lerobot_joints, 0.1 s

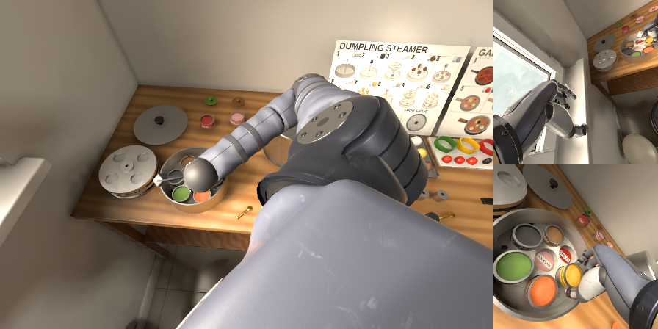R joints 38 55 -80 128 18 -107 120, 361 -277 922, -8 -7 -99, 64 -77 0, 31, tips 15 15 124, 15 77 125, 7 45 63, -10 43 56, -22 42 51. L joints 72 77 -45 127 97 -78 11, 420 261 1255, 0 0 -100, -77 63 0, 40, tips 15 -9 124, 15 -84 126, 6 -44 74, -10 -40 66, -21 -39 59. Torso joints 833. Base. Head -56 58. Camera 89 -57 1530, 30 -44 -85, -83 -56 0
{"right_j1.pos": 37.6, "right_j2.pos": 54.8, "right_j3.pos": -79.8, "right_j4.pos": 128.4, "right_j5.pos": 17.8, "right_j6.pos": -107.2, "right_j7.pos": 119.6, "right_grip.pos": 33, "right_thumb_x.pos": 15.4, "right_thumb_y.pos": 15.0, "right_thumb_z.pos": 124.3, "right_index_x.pos": 14.6, "right_index_y.pos": 77.3, "right_index_z.pos": 125.4, "right_middle_x.pos": 6.6, "right_middle_y.pos": 45.2, "right_middle_z.pos": 62.7, "right_ring_x.pos": -10.1, "right_ring_y.pos": 43.1, "right_ring_z.pos": 55.5, "right_little_x.pos": -21.8, "right_little_y.pos": 41.9, "right_little_z.pos": 50.5, "left_j1.pos": 72.3, "left_j2.pos": 77.3, "left_j3.pos": -45.4, "left_j4.pos": 126.7, "left_j5.pos": 96.8, "left_j6.pos": -77.8, "left_j7.pos": 10.7, "left_grip.pos": 41, "left_thumb_x.pos": 15.3, "left_thumb_y.pos": -9.3, "left_thumb_z.pos": 124.3, "left_index_x.pos": 15.4, "left_index_y.pos": -84.3, "left_index_z.pos": 125.5, "left_middle_x.pos": 6.2, "left_middle_y.pos": -43.5, "left_middle_z.pos": 74.2, "left_ring_x.pos": -9.8, "left_ring_y.pos": -40.2, "left_ring_z.pos": 65.8, "left_little_x.pos": -21.3, "left_little_y.pos": -39.4, "left_little_z.pos": 59.3, "t1.pos": 832.7, "forward.pos": 0.0, "left.pos": 0.0, "turn_left.pos": 0.0, "pan.pos": -55.9, "tilt.pos": 58.0}

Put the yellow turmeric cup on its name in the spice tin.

{"right_j1.pos": 36.5, "right_j2.pos": 54.3, "right_j3.pos": -80.4, "right_j4.pos": 126.7, "right_j5.pos": 16.4, "right_j6.pos": -105.7, "right_j7.pos": 119.9, "right_grip.pos": 17, "right_thumb_x.pos": 17.1, "right_thumb_y.pos": 38.7, "right_thumb_z.pos": 119.6, "right_index_x.pos": 17.4, "right_index_y.pos": 53.2, "right_index_z.pos": 120.4, "right_middle_x.pos": 6.7, "right_middle_y.pos": 45.2, "right_middle_z.pos": 62.6, "right_ring_x.pos": -10.2, "right_ring_y.pos": 43.4, "right_ring_z.pos": 55.4, "right_little_x.pos": -21.4, "right_little_y.pos": 41.9, "right_little_z.pos": 50.5, "left_j1.pos": 72.3, "left_j2.pos": 77.3, "left_j3.pos": -45.4, "left_j4.pos": 126.8, "left_j5.pos": 96.8, "left_j6.pos": -77.8, "left_j7.pos": 10.7, "left_grip.pos": 41, "left_thumb_x.pos": 15.3, "left_thumb_y.pos": -9.5, "left_thumb_z.pos": 124.3, "left_index_x.pos": 15.4, "left_index_y.pos": -83.8, "left_index_z.pos": 125.5, "left_middle_x.pos": 6.2, "left_middle_y.pos": -43.5, "left_middle_z.pos": 74.3, "left_ring_x.pos": -9.9, "left_ring_y.pos": -40.1, "left_ring_z.pos": 65.4, "left_little_x.pos": -21.1, "left_little_y.pos": -39.4, "left_little_z.pos": 59.3, "t1.pos": 832.8, "forward.pos": 0.0, "left.pos": 0.0, "turn_left.pos": 0.0, "pan.pos": -55.9, "tilt.pos": 58.0}
